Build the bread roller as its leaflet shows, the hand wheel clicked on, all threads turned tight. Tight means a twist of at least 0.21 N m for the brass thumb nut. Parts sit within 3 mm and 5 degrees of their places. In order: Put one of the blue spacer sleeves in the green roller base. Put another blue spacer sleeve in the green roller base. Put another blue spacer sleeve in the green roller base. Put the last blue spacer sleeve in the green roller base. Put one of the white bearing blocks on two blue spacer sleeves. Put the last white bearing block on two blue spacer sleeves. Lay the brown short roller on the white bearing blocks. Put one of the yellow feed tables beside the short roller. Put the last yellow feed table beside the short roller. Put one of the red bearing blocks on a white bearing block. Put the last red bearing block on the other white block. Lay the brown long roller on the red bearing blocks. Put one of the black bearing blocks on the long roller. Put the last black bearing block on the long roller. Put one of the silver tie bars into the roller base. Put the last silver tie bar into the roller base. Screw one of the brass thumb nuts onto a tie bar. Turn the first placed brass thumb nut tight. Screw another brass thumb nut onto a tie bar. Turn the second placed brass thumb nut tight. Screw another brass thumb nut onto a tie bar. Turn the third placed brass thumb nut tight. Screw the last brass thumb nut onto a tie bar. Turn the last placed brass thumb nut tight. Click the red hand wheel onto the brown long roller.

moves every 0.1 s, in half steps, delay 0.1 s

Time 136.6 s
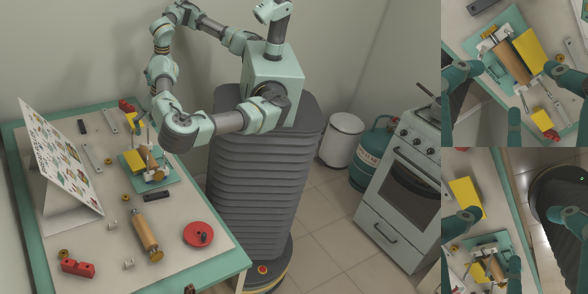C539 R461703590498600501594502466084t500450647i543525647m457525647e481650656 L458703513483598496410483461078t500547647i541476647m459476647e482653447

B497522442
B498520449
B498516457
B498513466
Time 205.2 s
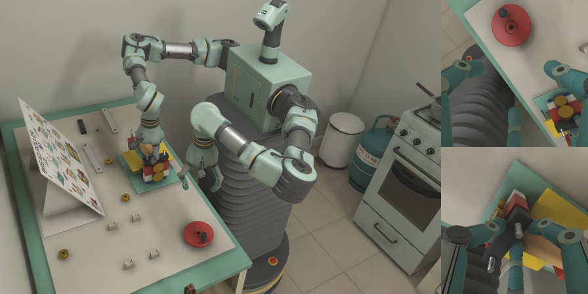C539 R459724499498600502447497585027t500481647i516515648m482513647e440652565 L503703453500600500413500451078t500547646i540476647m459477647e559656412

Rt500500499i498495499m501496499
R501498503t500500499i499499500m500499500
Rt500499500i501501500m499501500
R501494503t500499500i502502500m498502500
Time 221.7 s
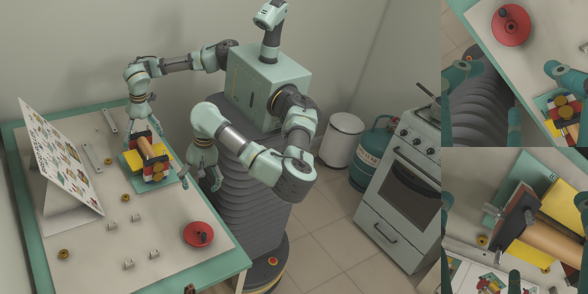C539 R444725535500600500553500415142t500417647i571541647m429541647e438693600 L503703453500600500413500451078t500547646i540476647m459477647e559656412

R502474501e499476497 L502474501e497478501
R502454501e499458497 L501454503e497460501
R501438503e497444496 L501440503e495446502
R501440503e499446497 L503440504e495446502
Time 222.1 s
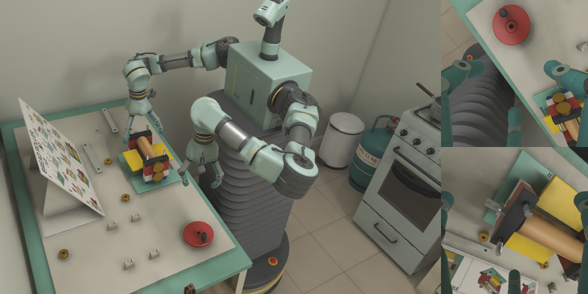C539 R444719535500600500553500415142t500417647i571541647m429541647e437687599 L503696453500600500413500451078t500547646i540476647m459477647e559650412

R501444503e499448497 L504444502e497448501
R502450501e501452498 L502450501e497452501
R502452501e501454498 L502454501e497454501
R502464501e503464499 L501464503e496462500
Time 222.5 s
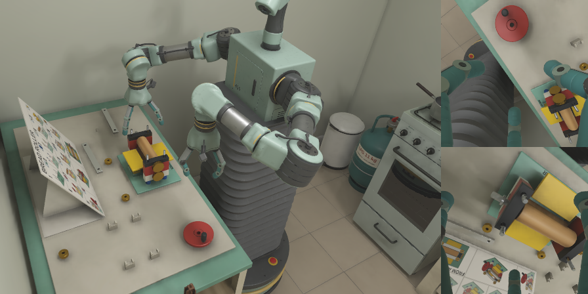C539 R444709535500600500553500415142t500417647i571541647m429541647e437677599 L503687453500600500413500451078t500547646i540476647m459477647e559640412

hold
hold
hold
L502496501
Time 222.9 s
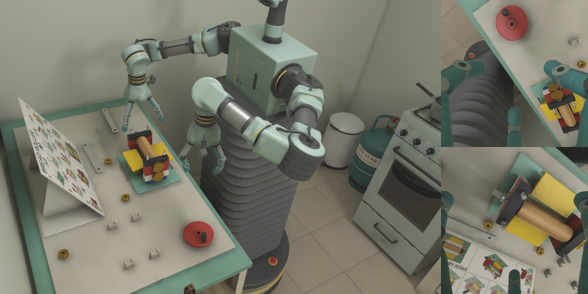C539 R444707535500600500553500415142t500417647i571541647m429541647e438675600 L503685453500600500413500451078t500547646i540476647m459477647e559638412

hold
hold
R491500500500508500500t500506500i495497500m505497500
R480504499500516500500t500513500i490494500m511494500e499494502
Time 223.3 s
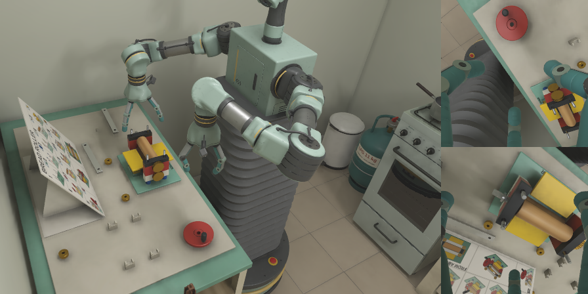C539 R443708535500600500551500414140t500421647i567539647m432539648e438675599 L503685453500600500413500451078t500547646i540476647m459477647e559638412

R468508497500524500500i491495499e499492502
R463510497500528500500t500509499i492495499m508495499e498490499
R455514495500534500500t500506499i491495499m508495499e498494499
R450516492500538500500t500505500i490494500m509495500e498496495
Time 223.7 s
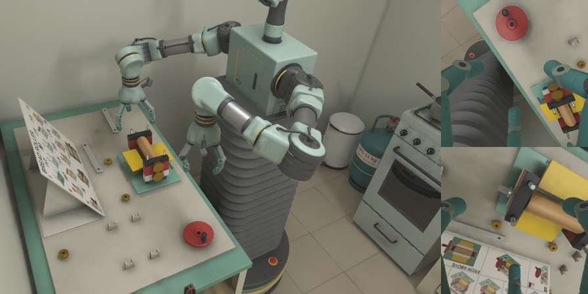C539 R437710534501600501537500407116t500433646i557533647m443533647e437674600 L503685453500600500413500451078t500547646i540476647m459477647e559637412

R444516491499542502500t500506500i490494500m510494500e497492492
R442516490499544502500t500507500i489494500m510494500e497490489
R439518491499546502500t500508500i490494500m510494500e495486488
R439520491500546500500t500508500i489494498m510494500e495486484
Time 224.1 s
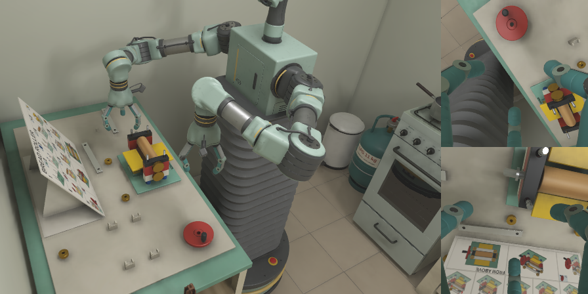C539 R425714531501600500507500400088t500443646i542524646m456525647e437672599 L503685453500600500413500451078t500547646i540476647m459477647e559637412

R439518491499546502500t500508500i490494494m510494496e495484484
R439518491499546502500t500508500i490494490m510494491e495482479
R439518491499546502500t500508500i492496491m511494487e496484478
R439518491500546500500t500512495i496498494m504498494e497486471
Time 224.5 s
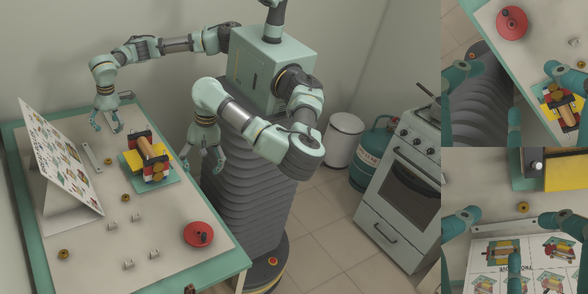C539 R415717530501600500482500402064t500452647i531518637m469518638e436669596 L503685453500600500413500451078t500547646i540476647m459477647e559637412

R439520491500546500500t500512491i497498495m504498494e498490465
R439520491499546502500t500511489e501500460
R444522491499546502500t500505494
R450526492499546502500t500502496
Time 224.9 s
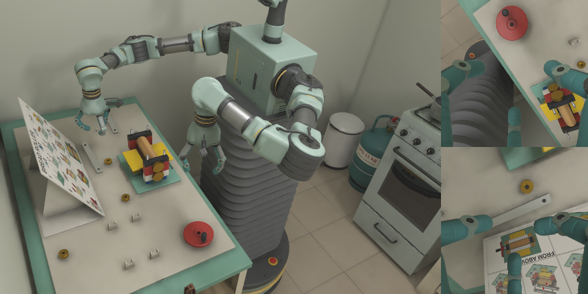C539 R404721528501600500454500411049t500466636i528516633m473516633e436668590 L503685453500600500413500451078t500547646i540476647m459477647e559637412

R460532495499546502500t500502497
R468540497501546503500t500502500i498499499m502499499
R479546498501544503500t500503501i494497497m506497497
R485550499500540500500t500501499i500501500m499500500
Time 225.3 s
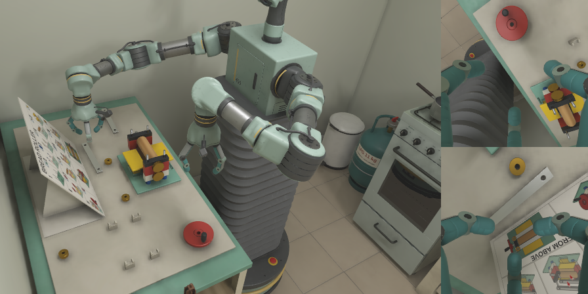C539 R397730526500600500429501430043t500468635i524514631m476514631e437672585 L503685453500600500413500451078t500547646i540476647m459477647e560637412

R493552501499536502500i502501501
R499554502499532502500
R502548501499524502500
R502540501500516500500
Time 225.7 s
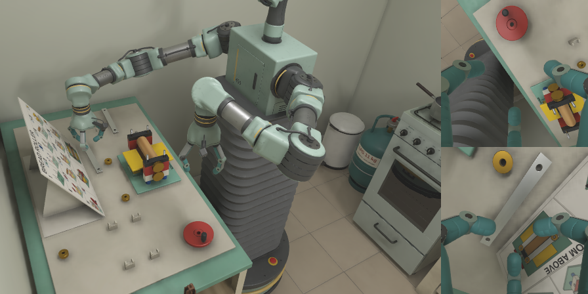C539 R396739526500600500418500443047t500468633i527516632m472515632e440678582 L503685453500600500413500451078t500547646i540476647m459477647e560637412

R502530501
R503524504
R504514502
hold
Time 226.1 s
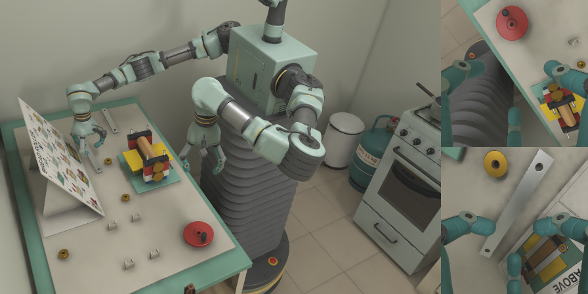C539 R396744526500600500416501446047t500468633i527516632m472516632e441681581 L503685453500600500413500451078t500547646i540476647m459477647e560637412

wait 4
R503496504
hold
hold
hold
R504514502
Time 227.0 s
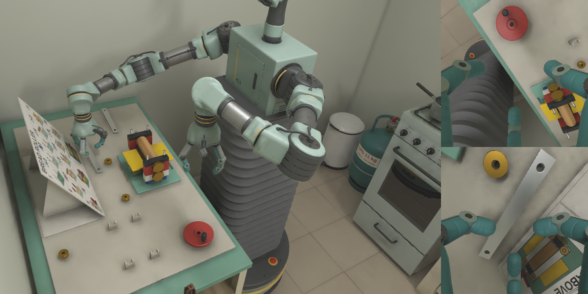C539 R396744526500600500416500446047t500468633i527516632m472516632e441681581 L503685453500600500413500451078t500547646i540476647m459477647e560637412

R505532503499502502500
R505548503
R504552505
R503546504
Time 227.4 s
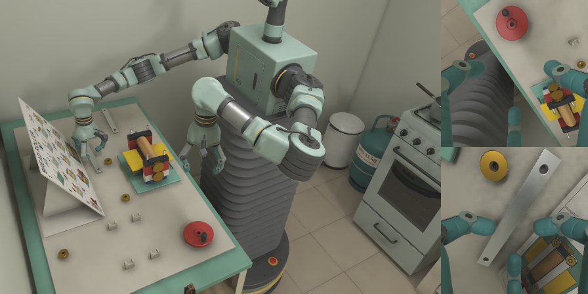C539 R396752526500600500415500447047t500468633i527516632m472516632e443685580 L503685453500600500413500451078t500547646i540476647m459477647e560637412

R503536504
R504520502
hold
hold
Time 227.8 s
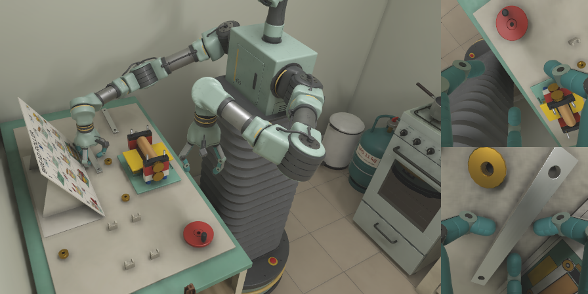C539 R396757526500600500415500447047t500468633i527516632m472516632e444687578 L503685453500600500413500451078t500547646i540476647m459477647e560637412

hold
Rt500504500i496498500m504498500
hold
hold
Rt500506500i496498500m504498500
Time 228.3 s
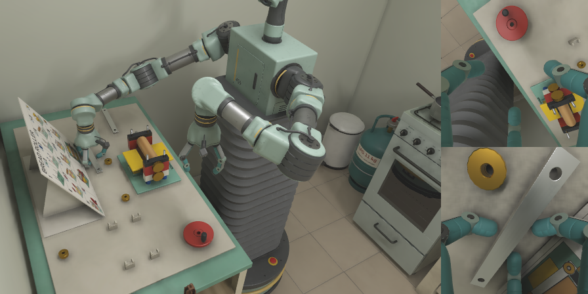C539 R396757527500600500415500447040t500472632i524514632m475514632e444687578 L503685453500600500413500451078t500547646i540476647m459477647e560637412

Ri496498500
Ri496498500m504498500
Rt500498500i496498500m504498500
Ri501500500
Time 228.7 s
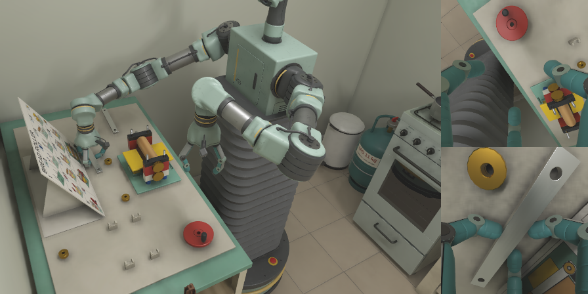C539 R396757527500600500415500447032t500476633i520512632m479512632e444687578 L503685453500600500413500451078t500547646i540476647m459477647e560637412

Rm504497500
Rm504497500
Rm504497500
Rt500501500m500499500
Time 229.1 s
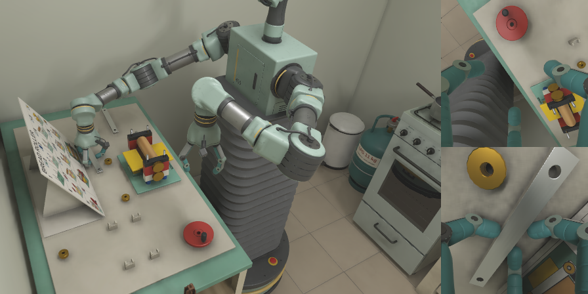C539 R396757527500600500415500447031t500474632i521512632m483510633e444687578 L503685453500600500413500451078t500547646i540476647m459477647e560637412

Rt500505498i495497497m503498497
Rt500509496i490494494m508495494
Rt500510495i488493493m511493492
Ri492494496
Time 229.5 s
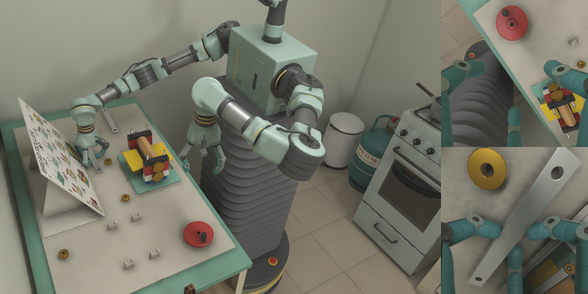C539 R396757527500600500415500447022t500476632i515510629m488510630e444687579 L503685453500600500413500451078t500547646i540476647m459477647e560637412

Rt500511496m507492495
Rt500511495i497494498m504491496
hold
Ri497493498m503490496
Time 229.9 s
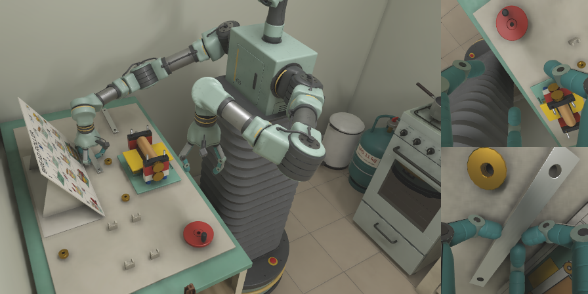C539 R396757527500600500415500447020t500476632i513510629m490510630e444687579 L503685453500600500413500451078t500547646i540476647m459477647e560637412

hold
hold
R502494501t500510495i495494496m506492494 L501492503
R502480501e502482488 L501480503e495486502
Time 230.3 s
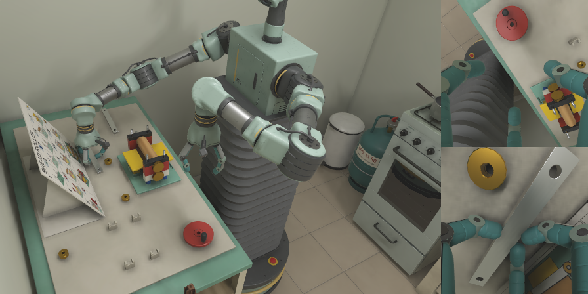C539 R396757527500600500415500447019t500476633i512510630m491510630e444687579 L503684453500600500413500451078t500547646i540476647m459477647e560637412

R502460501e502464488 L501462503e496466500
R501440503e501446489 L501444503e496450500
R503436504e500440491 L503438504e496444500
R504440505t500511494i498494497m503492496e501442489 L503440504e496446500
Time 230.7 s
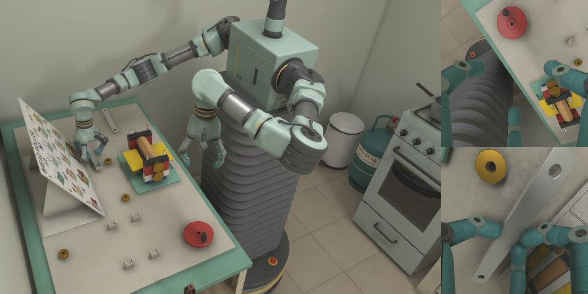C539 R396748527500600500415500447018t500476633i510510629m492510629e444680579 L503676453500600500413500451078t500547646i540476647m459477647e559629412

R504450502e503448486 L503452504e496452500
R504468502e504464484 L502470501e497468501
hold
L502498501
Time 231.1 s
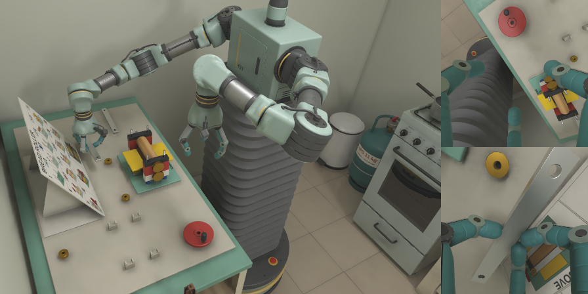C539 R396742526500600500415500447018t500476633i510510629m492510629e444673578 L503670453500600500413500451078t500547646i540476647m459477647e559623412

hold
Ri499493497m502491496
hold
hold
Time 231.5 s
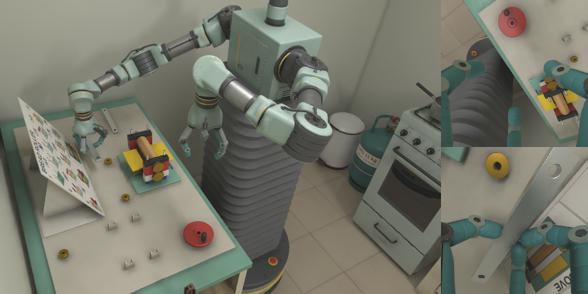C539 R396742526500600500415500447018t500476633i510510629m492510629e444673579 L503670453500600500413500451078t500547646i540476647m459477647e559623412

R506488501500490500500
R512478499500476500500
R519462498500454500500
R528450499500436500500
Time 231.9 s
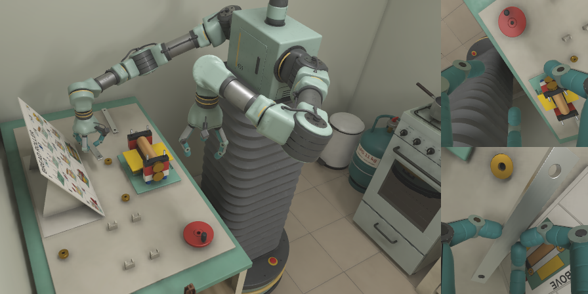C539 R398739526500600500426500432018t500476633i510510629m492510629e443672580 L503670453500600500413500451078t500547646i540476647m459477647e559623412

R533440497501422498500t500511493m501491497
R536436496501416498500
R534434495499414497500e478448520
R536436496499414497500e477444518
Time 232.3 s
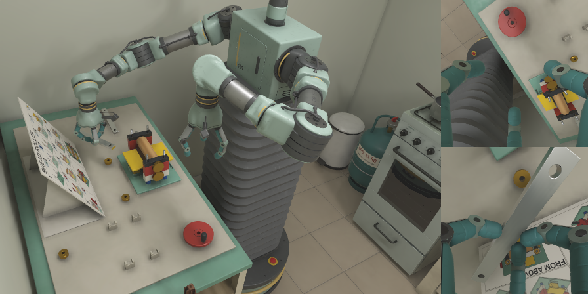C539 R404728525500600500470500405018t500476633i510510629m492510629e440665586 L503670453500600500413500451078t500547646i540476647m459477647e559623412

R536436496501414498500e480444512
R536436496501414498500e485450508
R536436496500414500500
R536438496498414499500i500492497m500490497
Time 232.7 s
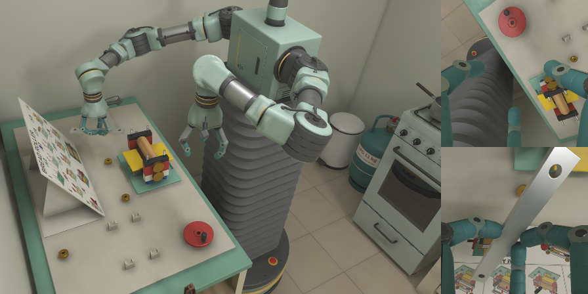C539 R410717524500600500523500403018t500476633i510510629m492510629e437656590 L503670453500600500413500451078t500547646i540476647m459477647e559623412

R541446494499414497500
R544454493501414498500
R551466493501414498500
R559476490500414500500
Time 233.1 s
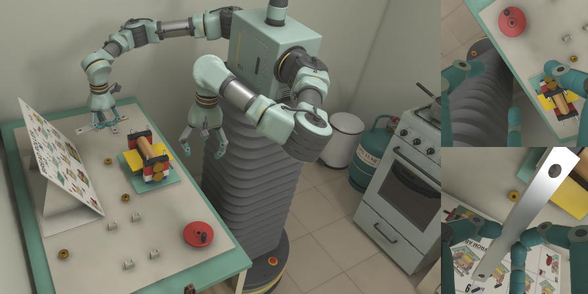C539 R417710523501600500565500424018t500476633i510510629m492510629e435649591 L503670453500600500413500451078t500547646i540476647m459477647e559623412

R565488488499414497500
R567494487499414497500
R569500488499414497500
R569502488498414499500
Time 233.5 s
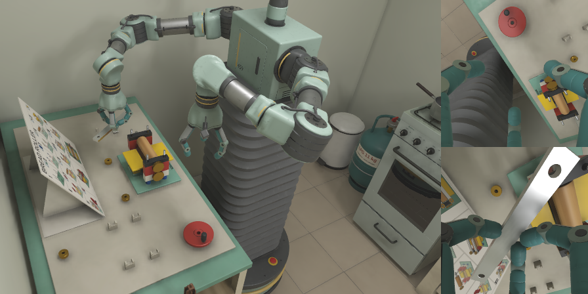C539 R428709520501600501595499468018t500476633i510510629m492509629e434646590 L503670453500600500413500451078t500547646i540476647m459477647e559623412

R571504489498414499500i501492498m499490498
R569504488499414497500
R568508490499416497500
R564510490499420497500
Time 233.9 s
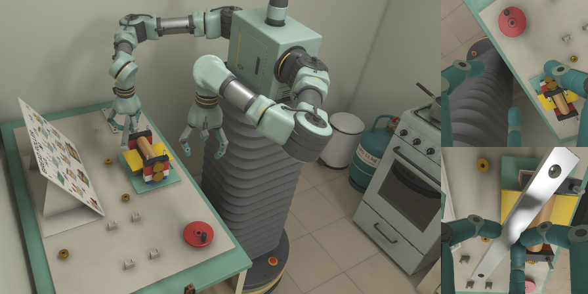C539 R442711518502600501596498527018t500476633i511509629m492509630e434644588 L503670453500600500413500451078t500547646i540476647m459477647e559623412

R551520493500438500500
R531532496500460500500
R516532499500482500500
R506518501
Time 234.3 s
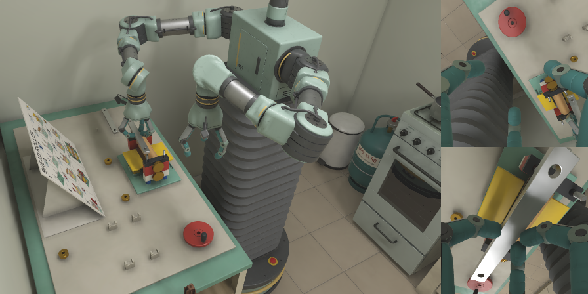C539 R448716517502600502587498549018t500476633i511509629m492509630e435646585 L503670453500600500413500451078t500547646i540476647m459477647e559623412

hold
hold
hold
R503498504498500499500t500512492i501492498m498490498
R501502503499500493500
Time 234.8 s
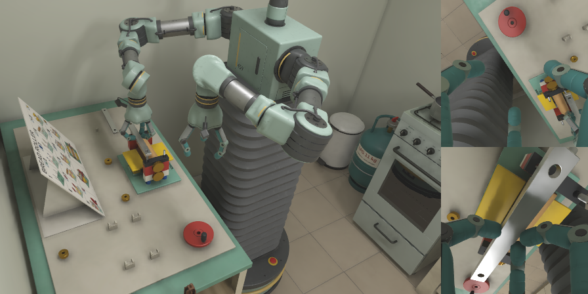C539 R448717517502600501587497549018t500475633i511509629m492509630e435647585 L503670453500600500413500451078t500547646i540476647m459477647e559623412

R502506501500500487500
R500506500499502484500
R502506501500502487500
R501506503
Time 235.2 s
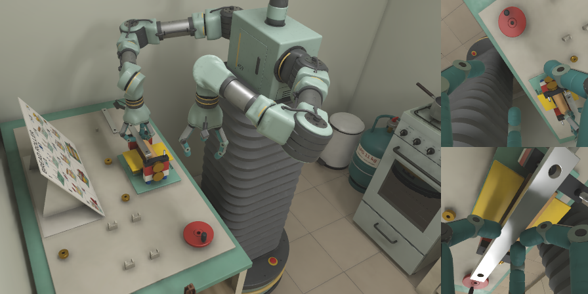C539 R448718517510599501587490549018t500475633i511509629m492509630e435649585 L503670453500600500413500451078t500547646i540476647m459477647e559623412

R503510504
R504510502
R503510504i502492498m497490498
R501510503
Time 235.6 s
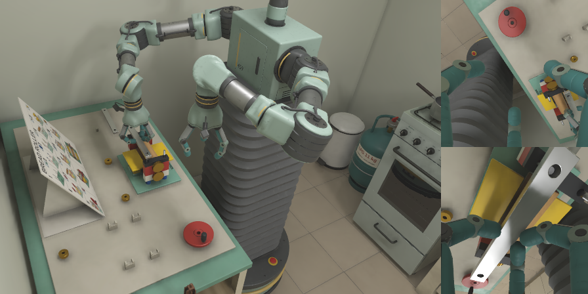C539 R448720517512599502587489549018t500475633i511509629m492509630e436650585 L503670453500600500413500451078t500547646i540476647m459477647e559623412

R501510503
R501510503t500511494i496495496m504494494
R501510503
R501510503
